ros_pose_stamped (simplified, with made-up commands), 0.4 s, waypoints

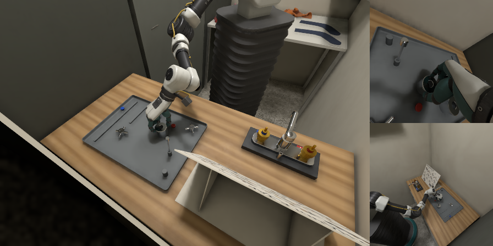R 350 -663 49, 0 0 -100, 14 -99 0, 30, tips 15 15 124, 15 75 125, 6 44 70, -10 40 63, -21 40 56. Base. Camera 804 -705 589, -61 20 -76, 36 93 -4
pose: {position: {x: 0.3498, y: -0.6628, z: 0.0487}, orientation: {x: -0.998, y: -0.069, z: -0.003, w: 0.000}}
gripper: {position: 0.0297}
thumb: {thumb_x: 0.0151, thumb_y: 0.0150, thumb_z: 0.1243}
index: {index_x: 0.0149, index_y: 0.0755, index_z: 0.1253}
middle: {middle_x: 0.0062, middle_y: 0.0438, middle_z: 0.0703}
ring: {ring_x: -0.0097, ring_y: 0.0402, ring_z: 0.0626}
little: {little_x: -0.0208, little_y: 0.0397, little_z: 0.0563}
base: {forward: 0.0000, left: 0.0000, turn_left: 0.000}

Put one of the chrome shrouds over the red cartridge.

pose: {position: {x: 0.3510, y: -0.6609, z: 0.0846}, orientation: {x: -0.997, y: -0.071, z: -0.003, w: 0.001}}
gripper: {position: 0.0146}
thumb: {thumb_x: 0.0159, thumb_y: 0.0264, thumb_z: 0.1229}
index: {index_x: 0.0160, index_y: 0.0630, index_z: 0.1236}
middle: {middle_x: 0.0062, middle_y: 0.0438, middle_z: 0.0658}
ring: {ring_x: -0.0096, ring_y: 0.0406, ring_z: 0.0583}
little: {little_x: -0.0207, little_y: 0.0397, little_z: 0.0538}
base: {forward: 0.0000, left: 0.0001, turn_left: 0.000}
